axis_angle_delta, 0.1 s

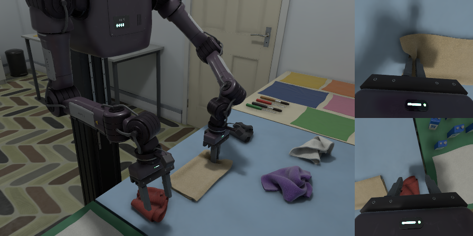R 457 -236 882, 21 0 -98, -18 -98 -4, 61. L 421 137 799, 1 0 -100, -1 -100 0, 8. Base. Camera 853 -688 1425, -53 72 -45, 80 60 2

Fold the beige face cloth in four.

right position: 0.0 0.0 0.0; rotation: 0.62 0.42 0.67 0.2
left position: -0.2 0.0 -0.5; rotation: -0.23 0.95 0.19 0.2; gripper: 0.4
base: 0.0 0.0 0.0
